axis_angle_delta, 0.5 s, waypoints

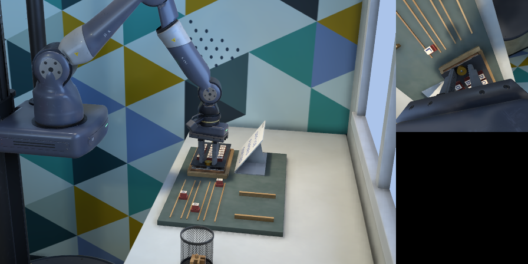R 504 78 65, 0 0 -100, -98 21 0, 31. Base. Camera 736 -1554 785, -15 92 -36, 99 17 2

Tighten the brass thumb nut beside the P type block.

position: 0.0 0.0 1.7; rotation: -0.08 0.02 1.00 0.4; gripper: 2.9
base: 0.0 0.0 0.0
